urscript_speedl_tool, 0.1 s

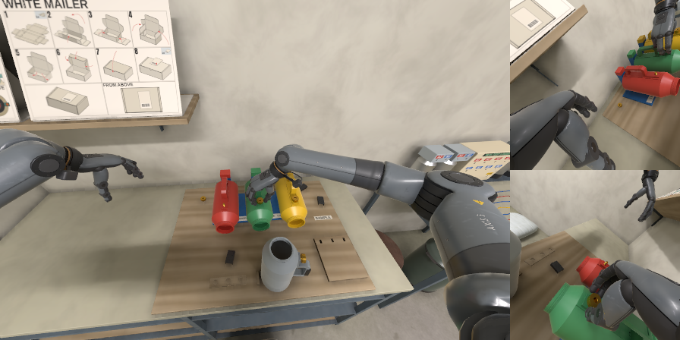R 21 530 426, 0 100 -1, -99 0 -10, 26, tips 15 27 123, 26 69 124, 6 69 125, -13 40 62. L -405 387 371, -1 100 0, -35 0 -94, 87, tips 17 5 123, 28 -98 125, 6 -99 125, -17 -99 121. Base. Head -5 41. Camera 724, 0 66 75, 100 0 0

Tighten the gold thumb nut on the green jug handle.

speedl(in_tool([-0.003, -0.006, 0.001, 0.00, -0.01, -2.05]), a=5) # right
rq_move(188) # right
set_thumb([0.006, -0.017, 0.001]) # right
set_index([0.000, 0.000, 0.000]) # right
set_middle([0.000, -0.013, 0.000]) # right
set_ring([0.000, 0.000, 0.009]) # right
speedl(in_tool([0.000, 0.000, 0.000, 0.00, 0.00, 0.00]), a=5) # left
rq_move(23) # left
set_thumb([0.000, 0.000, 0.000]) # left
set_index([0.000, 0.000, 0.000]) # left
set_middle([0.000, 0.000, 0.000]) # left
set_ring([0.000, 0.000, 0.000]) # left
set_base([0.000, 0.000, 0.00])
set_head([0.00, 0.00])
